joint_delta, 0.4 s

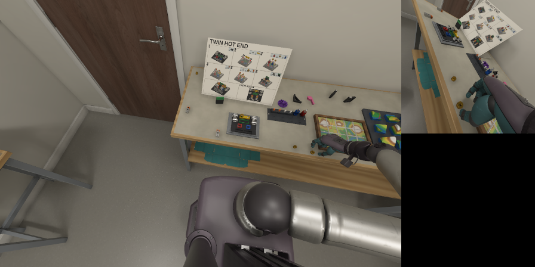R joints 98 76 57 88 -25 44 -84, 388 -352 42, 2 2 -100, 82 58 3, 17, tips 15 24 125, 15 69 125, 7 43 74, -10 41 66, -21 39 59. Torso joints 775. Base. Camera 4 160 791, 46 7 -88, 14 -99 0

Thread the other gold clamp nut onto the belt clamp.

R498503498500499496500501t500500500i500500500m500499499r500500500l501500500 B500500500
